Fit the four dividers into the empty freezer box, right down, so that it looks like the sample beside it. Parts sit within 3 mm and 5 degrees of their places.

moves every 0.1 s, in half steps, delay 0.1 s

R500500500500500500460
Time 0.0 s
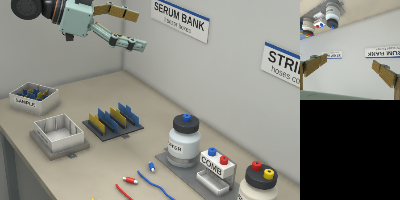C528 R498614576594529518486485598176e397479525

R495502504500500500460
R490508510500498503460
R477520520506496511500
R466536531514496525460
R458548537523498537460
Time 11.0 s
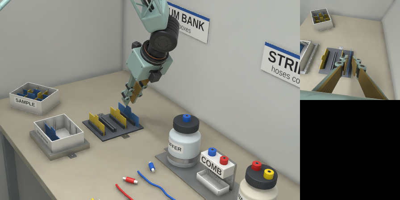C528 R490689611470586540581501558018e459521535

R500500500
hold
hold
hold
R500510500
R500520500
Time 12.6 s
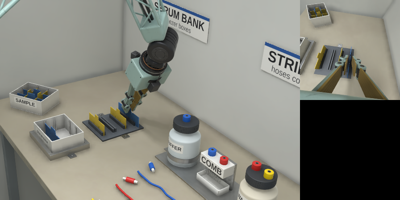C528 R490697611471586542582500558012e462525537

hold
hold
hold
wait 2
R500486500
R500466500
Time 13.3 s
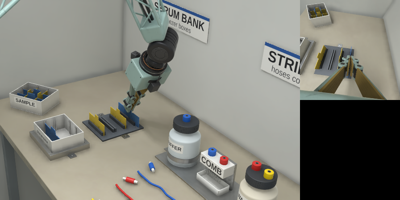C528 R490696611470586542582500558001e462525537

R496436498
R490420493
R463424475
R438442459
R419468446
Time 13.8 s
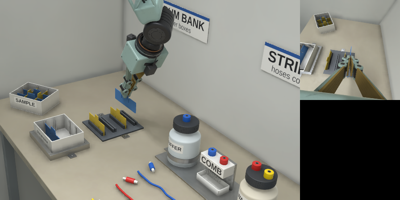C528 R485680607472586542582499557001e454513531

R411488439
R408502439
R406502439
R407500440
R408502439
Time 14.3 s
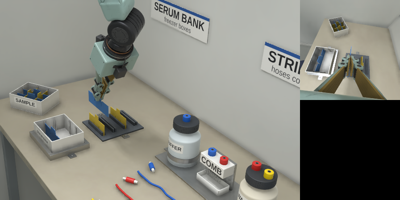C528 R461677591472586543582498557001e443500523

R408502439
R411504442
R422508451
R438516459
R465520477
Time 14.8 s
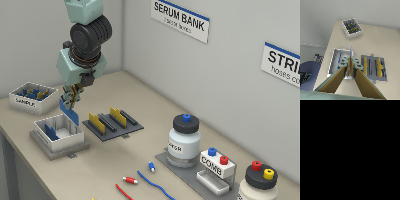C528 R440677576472586543582498557001e435493518

R487522492
R497516500
hold
hold
hold
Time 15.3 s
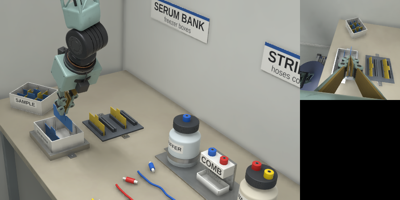C528 R437681574470586542581500558001e437495520

R500508500
R500516500
R500522500
R500524500
R500526500
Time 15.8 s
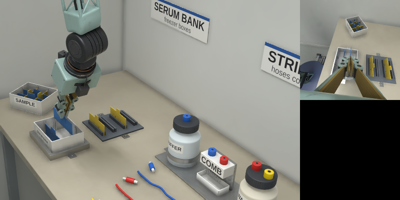C528 R437684574470586542581500558001e439497521

R500532500
R500534500
R500538500
R500536500
R502528499
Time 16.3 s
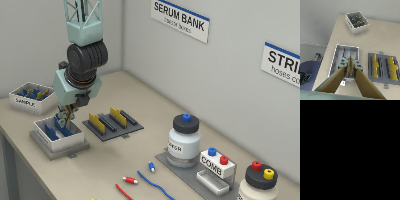C528 R436694574470586542581500558001e446504526

R500520497499502498500
R499512498
hold
hold
R501502502
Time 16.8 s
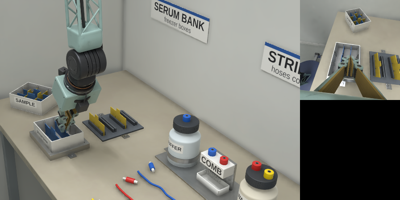C528 R436697573471586542582500557001e449508529

R501502502500500500512
hold
R500502500
hold
hold
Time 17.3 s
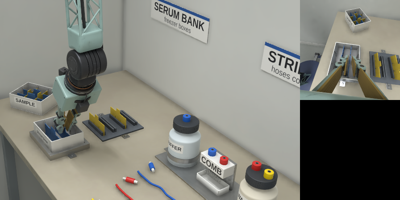C528 R437698574471586542582500557018e449508529

hold
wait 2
R500480500
R501458502500500497500
R505440504504502492500
R513440510506504485500
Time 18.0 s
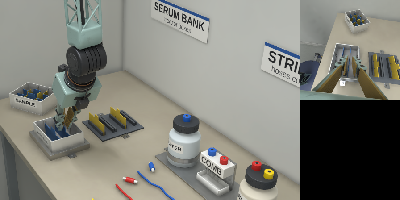C528 R437693574472586542582499557018e446504527

R518458514504506479500
R519478515501506474500
R522492516499504473500
R518494511498500474500
R516496511495500474500
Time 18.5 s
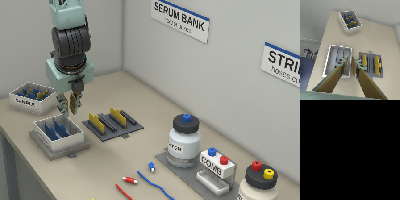C528 R441684577490588545582482554018e432493523

R517498512494498472500
R516498511491496474500
R518500511489496476500
R517500512487496477500
R516500511485496481500
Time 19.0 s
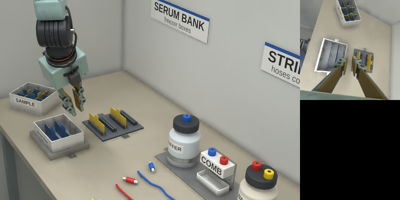C528 R446683580509591540575467558018e422491529

R517500512485496484500
R523500517485498487500
R541500531482500496500
R561500544479504506500
R581500557477512515500
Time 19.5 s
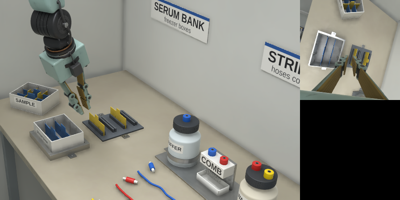C528 R452683585519594528569467565018e415491534

R587498565476518521500
R595498566477520523500
R586508560479516519500
R566524548484510512500
R546532530491504504500
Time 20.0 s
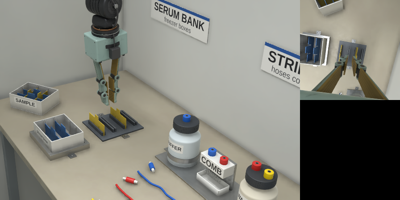C528 R474683602502600504581495559018e427503545

R524534515
R507526502
R498514497503500498500
hold
R500500500
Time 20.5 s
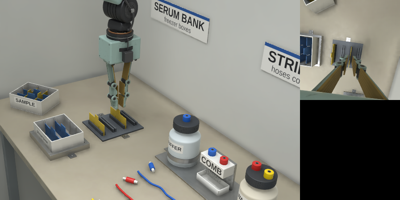C528 R480690606499600500582501558018e434512551

hold
R500506500
R500518500
R500528500
R500528500
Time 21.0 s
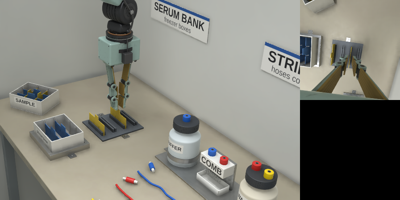C528 R479692606500600500582500558018e434513552

R500520500
hold
hold
R500500500500500500482
hold
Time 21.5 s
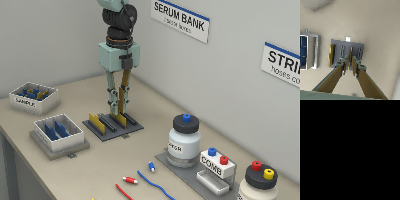C528 R479696606500600500582500558018e436515553

hold
hold
hold
hold
hold
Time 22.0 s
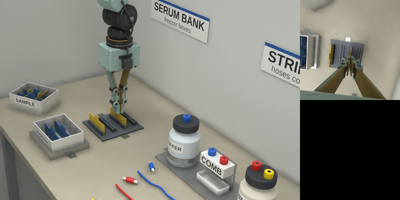C528 R480696606500600500582500558001e436516554

hold
R500486500
R500470500
R498444497
R494428495500502500500
R471424485500514500500
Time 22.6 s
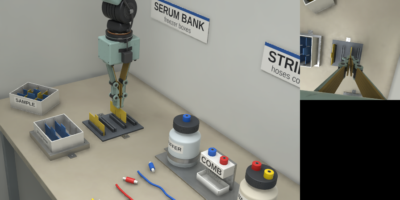C528 R479688606500600500582500558001e433512551

R449436473500528500500
R433462465498548501500
R428484462497566502500
R428500462497572502500
R428500462498572504500
